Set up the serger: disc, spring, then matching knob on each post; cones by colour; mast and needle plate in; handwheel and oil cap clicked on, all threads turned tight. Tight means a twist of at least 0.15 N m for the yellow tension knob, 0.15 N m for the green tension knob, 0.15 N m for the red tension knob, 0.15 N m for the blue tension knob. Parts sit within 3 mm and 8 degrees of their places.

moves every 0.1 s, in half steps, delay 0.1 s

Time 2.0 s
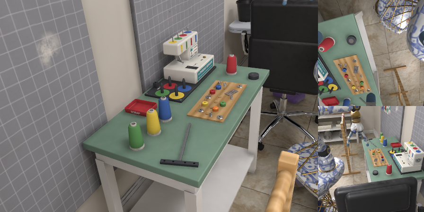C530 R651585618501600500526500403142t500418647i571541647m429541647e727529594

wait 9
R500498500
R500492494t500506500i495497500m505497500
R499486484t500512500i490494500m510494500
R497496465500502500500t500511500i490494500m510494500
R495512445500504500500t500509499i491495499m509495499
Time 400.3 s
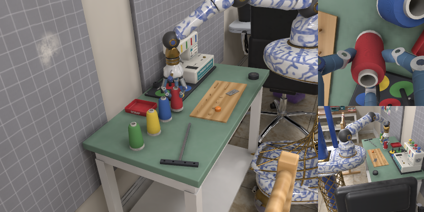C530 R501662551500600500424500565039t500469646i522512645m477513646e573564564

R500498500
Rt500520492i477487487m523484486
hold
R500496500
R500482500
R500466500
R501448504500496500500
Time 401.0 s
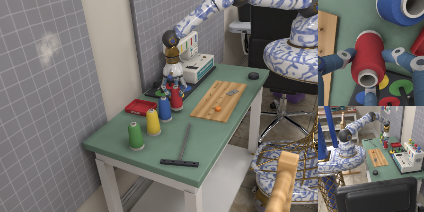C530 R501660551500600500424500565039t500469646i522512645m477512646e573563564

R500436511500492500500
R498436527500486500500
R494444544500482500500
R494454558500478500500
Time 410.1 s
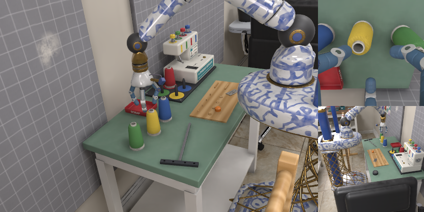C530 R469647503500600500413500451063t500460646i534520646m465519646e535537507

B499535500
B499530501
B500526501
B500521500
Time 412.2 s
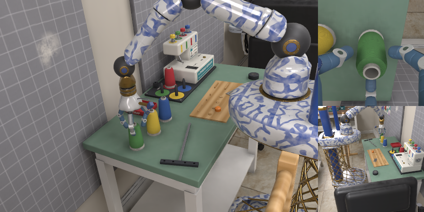C530 R458662487500600500413500451058t500463647i532518646m468518646e519546489

R500510500
hold
hold
hold
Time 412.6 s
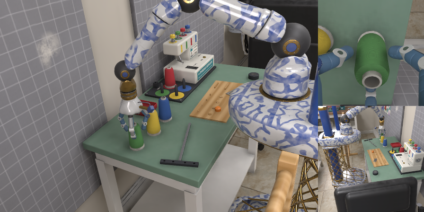C530 R458665487500600500413500451058t500463647i532518646m468518646e518547489

Rt500505500i496498500m504498500
hold
Rt500505500i496498500m504498500
Rt500505500i496498500m504498500
Rt500505500i496498500m504498500
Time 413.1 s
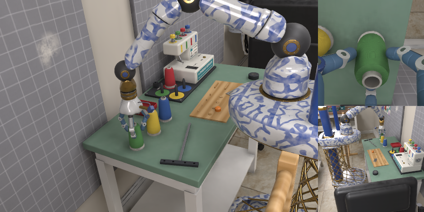C530 R458665487500600500413500451049t500468647i528516646m472516646e518547489

Rt500501500i499499500m501499500
Rt500506498i492495498m508496498
Rt500514494i482489492m518490492
Rt500522491i473485486m526485486
hold
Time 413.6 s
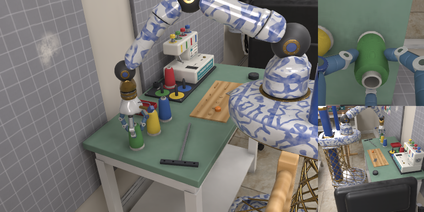C530 R458665487500600500413500451041t500472646i525514646m476514646e518547489

hold
Rt500518492i476486487m523486488
Ri477487488m522486488
Rt500517493m522487489
Rm521487489
Ri478487489
hold
R500490500
R500474500
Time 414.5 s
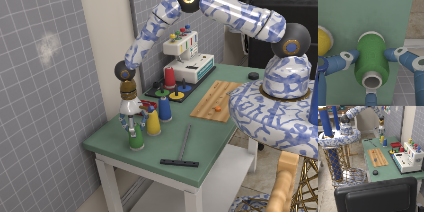C530 R458665487500600500413500451039t500473646i525514646m476514646e518547489

R501454501
R501438501
R503428509
R504426519
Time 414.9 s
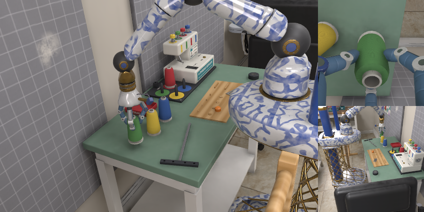C530 R459653487500600500413500451039t500473646i525514646m476514646e522540489

R506428530
R509434538
R513442549
R515450557
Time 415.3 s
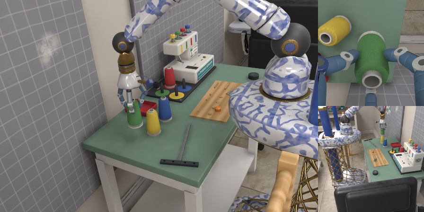C530 R460640493500600500413500451039t500473646i525514646m476514646e527534491

R515458563
R516466567
R516472570
R518476571
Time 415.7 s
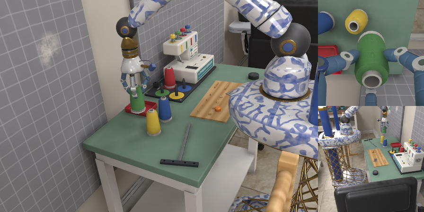C530 R464632507500600500413500451039t500473646i525514646m476514646e533530496

R519480573
R519484576
R519490576
R517494574
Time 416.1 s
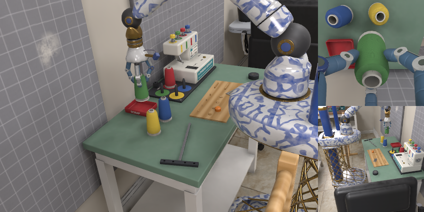C530 R468628522500600500413500451039t500473646i525514646m476514646e537529502

R517496574
R520498574
R520500574t500516493i478488489m520488490
R517502574
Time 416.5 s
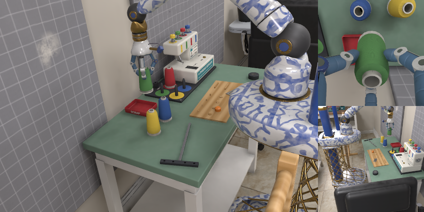C530 R472628538500600500413500451039t500473646i525514646m476514646e539531509

R519504576
R519506576i478488489m521488489
R520508574
R519510573t500517493i477487488m522487489
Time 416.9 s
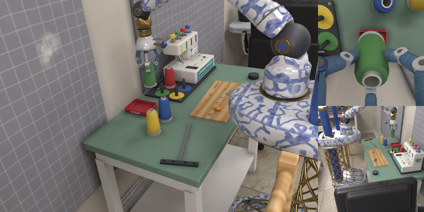C530 R476629554500600499413500451039t500473646i524514646m476514646e541536516

R517512574
R517514574
R517516574
R518518571
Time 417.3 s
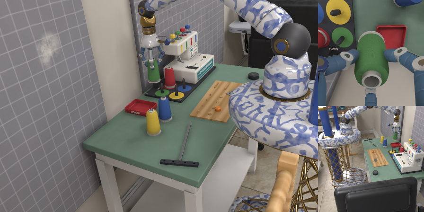C530 R480632571500600499413500451039t500473646i524514646m476514646e542545525

R519522570
R519524570
R518528568
R515534566
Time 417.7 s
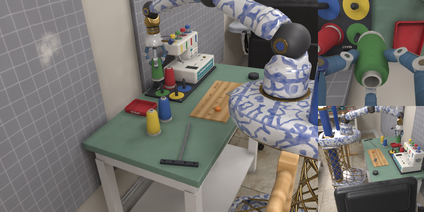C530 R483637584500600499413500451039t500473646i524514646m476514646e541554530

R511538550503500500500
R506536530
R504526513
R501512504
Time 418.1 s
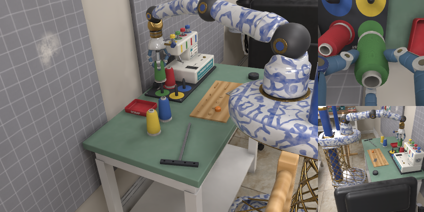C530 R486644593500600500413500451039t500473646i524514646m476514646e540568534

hold
hold
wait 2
R503508497
R504520496
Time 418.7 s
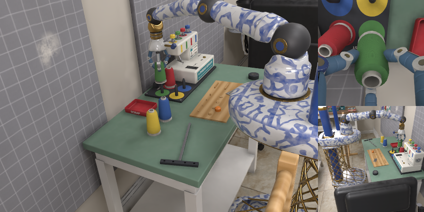C530 R486645593500600500413500451039t500473646i524514646m476514646e540569534

R504530499i478487489m522488489
R503536500
R500540500
R500540500
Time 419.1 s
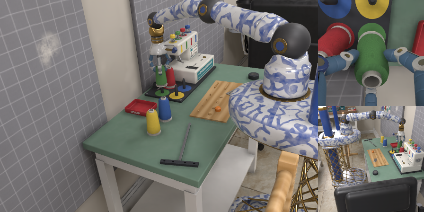C530 R486651593500600500413500451039t500473646i524514646m476514646e540570535

R500538500
R501536499
R500528500
R500520500
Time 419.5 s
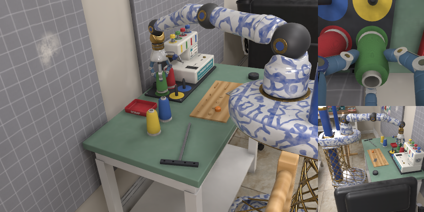C530 R486659593500600500413500451039t500473646i524514646m476514646e540576535

R500510500
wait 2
Rt500512495i483490492m517491492
Rt500504499i494497498m506497498
Rt500499500i501500500m499500500
Rt500499500i501501500m499500500
Rt500498500i501501500m499501500
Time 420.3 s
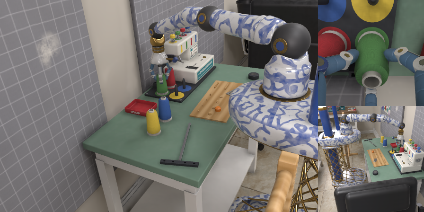C530 R486662593500600500413500451042t500472646i526515646m474515646e539578535

R500498500t500498500i502501500m499501500
R500484500t500494500i505502500m495503500
R500468497t500493500i506503500m494503500
R500454494500502500500i504502500m496502500
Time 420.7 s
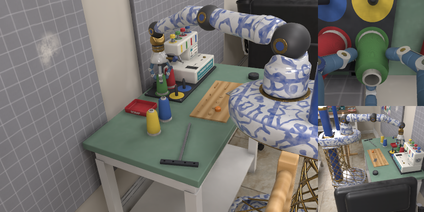C530 R486659593500600500413500451053t500466646i530517646m470517646e540575535

R499448487500504500500
R496450463500506500500
R491456435499510501500
R489464409497514500500
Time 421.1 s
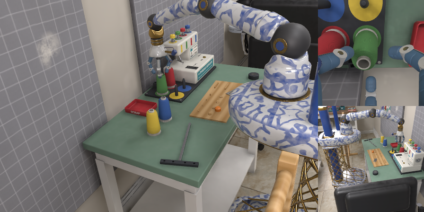C530 R485650587500600501411500454057t500464646i532518646m469518646e541565534

R488472396499516499500
R488478391499518499500
R488484391499520499500
R487488389497522500500
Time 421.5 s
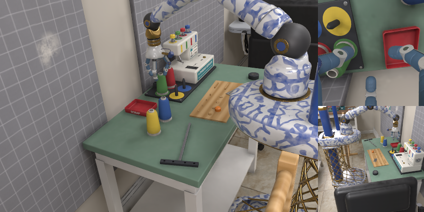C530 R483645566500600501406500465057t500464646i532518646m469518646e541546525

R485492388499524501500
R487494389500524500500
R488496391499522499500
R487500389497520500500
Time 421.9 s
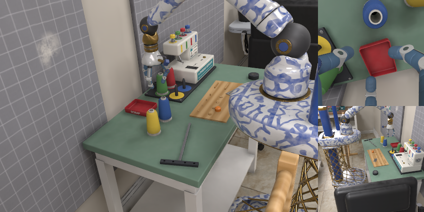C530 R479643540500600501401500483057t500464646i532518646m469518646e538533510

R485506391497520500500
R487512392499520499500
R486518398499516499500
R489526415499512499500
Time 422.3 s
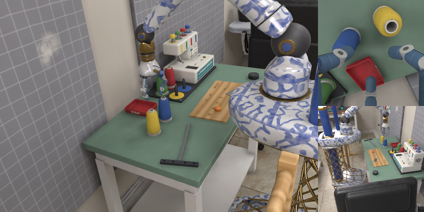C530 R477645520500600501400500496057t500464646i532518646m469518646e535530501

R494532438500508500500e481510480
R497536465e485516495
R499534487499502501500e486518502
R499520499
